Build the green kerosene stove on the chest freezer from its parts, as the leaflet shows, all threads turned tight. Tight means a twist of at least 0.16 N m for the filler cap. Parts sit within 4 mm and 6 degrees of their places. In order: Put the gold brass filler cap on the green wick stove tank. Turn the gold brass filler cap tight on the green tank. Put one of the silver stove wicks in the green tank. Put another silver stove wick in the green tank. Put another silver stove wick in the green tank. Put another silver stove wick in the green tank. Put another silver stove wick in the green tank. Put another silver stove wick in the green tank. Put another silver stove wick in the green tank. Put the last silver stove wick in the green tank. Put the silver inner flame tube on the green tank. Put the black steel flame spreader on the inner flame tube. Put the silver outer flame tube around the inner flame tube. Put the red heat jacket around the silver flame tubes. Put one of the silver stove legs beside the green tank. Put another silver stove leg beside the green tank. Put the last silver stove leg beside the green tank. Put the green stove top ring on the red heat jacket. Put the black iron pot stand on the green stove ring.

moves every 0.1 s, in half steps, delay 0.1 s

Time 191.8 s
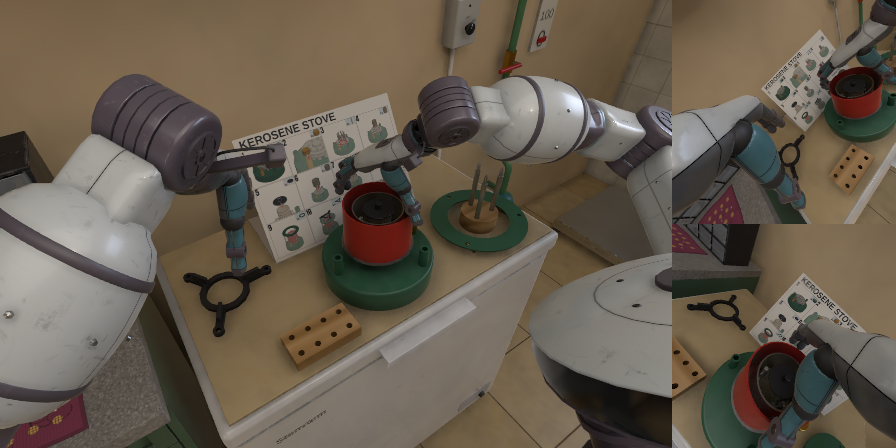C541 R517632409500600500422500563119t521466640i530648640m505648643e646611419 L462602361500600500515500401118t521512652i534373655m509373655e413602249

R500488500
R500466500
R500446498t501500500
R500440498e489464495
R500452500
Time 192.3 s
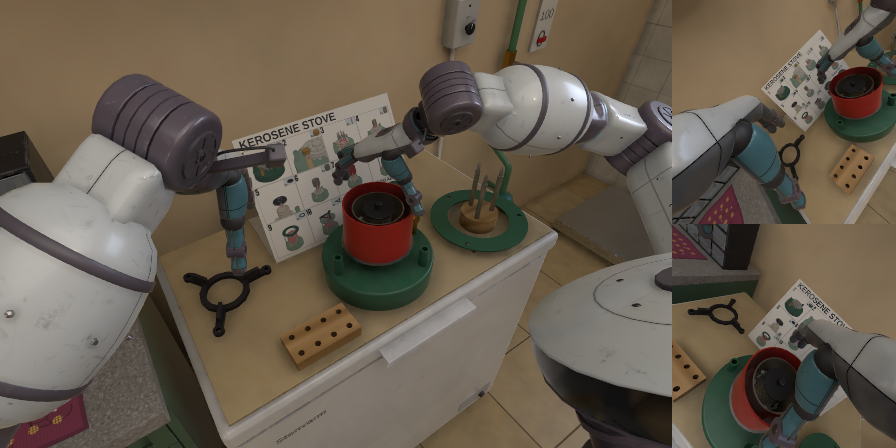C541 R517625409500600500422500563119t520467640i530649640m505649642e645608418 L462602361500600500515500401118t521512652i534373655m509373655e413602249

R500474500
hold
hold
R500500502
Ri500499501
